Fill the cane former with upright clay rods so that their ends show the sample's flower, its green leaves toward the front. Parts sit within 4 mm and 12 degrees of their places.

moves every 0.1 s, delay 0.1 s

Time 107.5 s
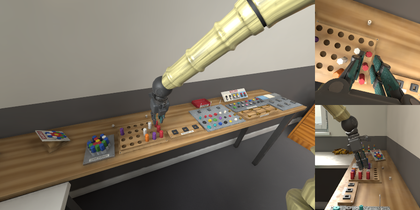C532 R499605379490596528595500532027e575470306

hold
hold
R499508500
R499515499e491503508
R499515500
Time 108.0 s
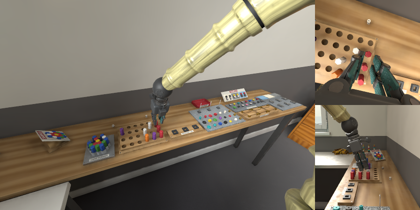C532 R499607379491596528595500532027e574470307

R500511500
R501506499
R500502499
hold
hold
R500500500500500500488
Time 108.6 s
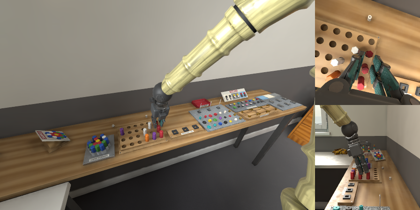C532 R499612379491596528595500532027e571471309

hold
hold
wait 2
R499499500500500500496
hold
R500500500
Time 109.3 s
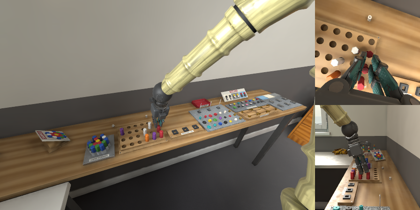C532 R499611379491596528595500532018e571471309

hold
R500499500
R500493500
R499485499
R495474497
R489467495e513496487
R476469491e501495489
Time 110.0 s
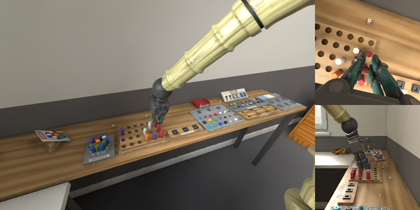C532 R498605379491596528595500532017e574469306

R465476488e486493493
R458485486e474493496
R456492484e468494498
R456498484e465496499
R456500484e464497499
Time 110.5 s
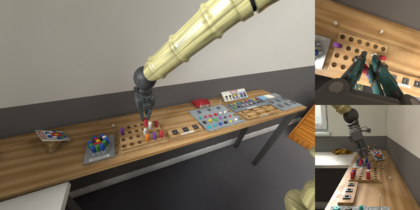C532 R480593372491596528595499532017e565466302

R455501484e465498499
R455500484500499501500
R456501484
R456501484
R456501484e466503499
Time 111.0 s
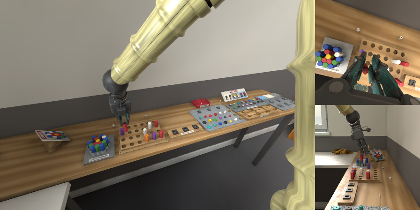C532 R455594363491596528595500533017e544465301

R455501483e468504500
R456501484
R457501484
R462501486
R470501489
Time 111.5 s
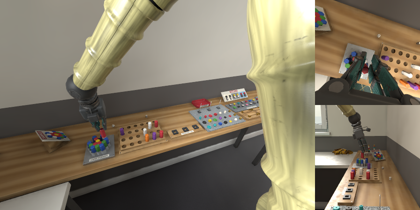C532 R431594354491596528595500532017e524467299

R482501493
R490500496
hold
hold
hold
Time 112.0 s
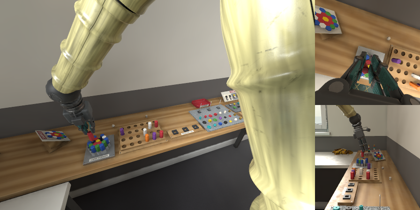C532 R421595350490596528595500533017e516468297

R501504500e501502505
R501509499e498503505
R500511499e494503501
R500511499
R500513500
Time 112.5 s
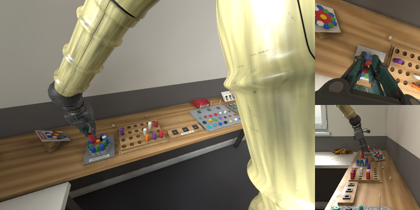C532 R421598350490596528594500533017e516469298

R500516500
R500516500
R500513500
R500508500
R500504500500500500510
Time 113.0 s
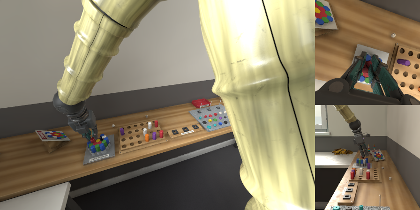C532 R421606350490596528595500533017e511471299

R500501499500500500506
hold
R500500500
hold
hold
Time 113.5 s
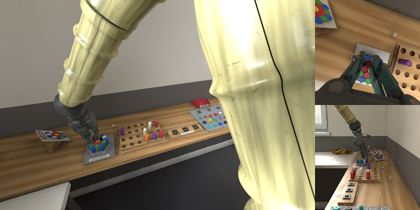C532 R421607350490596528595500533024e510471299

hold
R500496500
R501492500
R507491501
R515493503500500500503
R526495506e523494504
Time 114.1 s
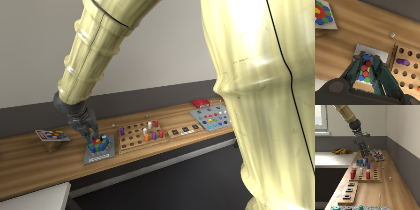C532 R422605350490596528595500533024e512470298

R536497508
R543499510
R544499510
R545500510e535494503
R546500510
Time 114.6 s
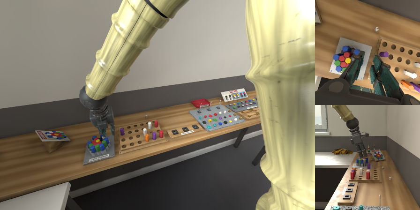C532 R442603355490595528594501533027e527466299

R546500511
R545499510
R545499510e536498501
R546500510500500499500e538500501
R546501511e536500499
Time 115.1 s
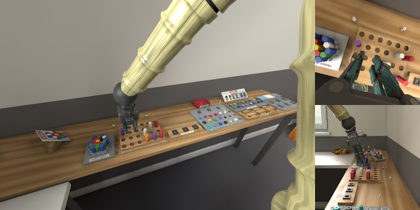C532 R468603361490596528594501533027e548464299

R545501510e535501499
R545502510e535501498
R544503510e533503498
R538503509e528503498
R530503507e522503498
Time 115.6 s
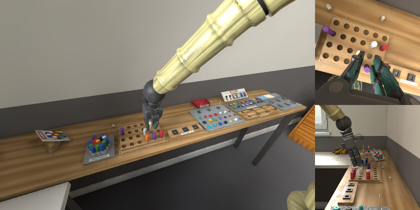C532 R491604366490596528594501533027e569465299

R519502505
R510500502
R504500501
R501500500
hold
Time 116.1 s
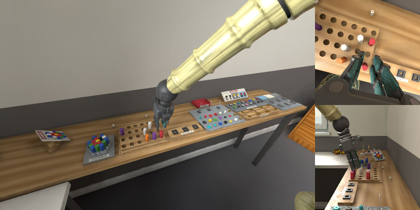C532 R503605369490596528594500533027e576466298

hold
R499507499
R499515500
R499515500
R500510500
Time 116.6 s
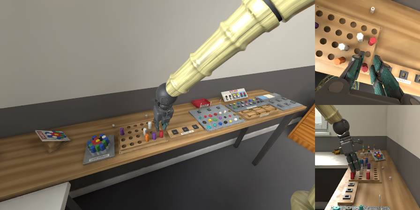C532 R503609369491596528594500533027e573466300

R501506499
hold
hold
hold
R500500500500500500488
hold
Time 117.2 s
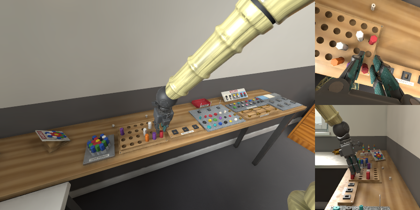C532 R503611369490596528594500533027e570466301

hold
hold
hold
R499499500500500500496
hold
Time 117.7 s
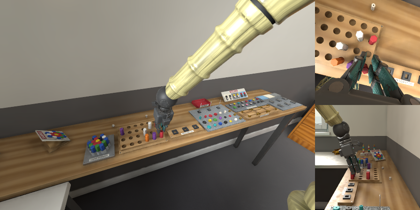C532 R503611369490596528594500533018e570466301

R500500500
hold
R500496500
R499489500
R500480499e519499493
R500471499e526499489
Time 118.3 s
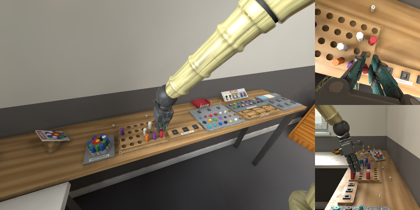C532 R503609369490596528594500533017e572466300

R497467499e523499487
R492471498e514499489
R480480496e497497494
R468490494e479496501
R459497492e466495504
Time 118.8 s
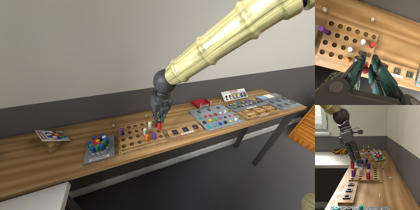C532 R498594368490596528594500533017e579465294

R453499491e461496505
R452500490500500500500e460497505
R453500490e461499504
R453501490e462500504
R453500490e463501503
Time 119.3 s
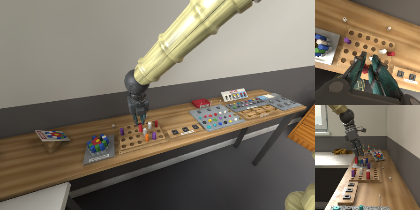C532 R474594363492596528595499532017e558462296

R453501490e463502502
R452501490e462504502
R452501490e463505502
R453501490e464506501
R457501491e467506501
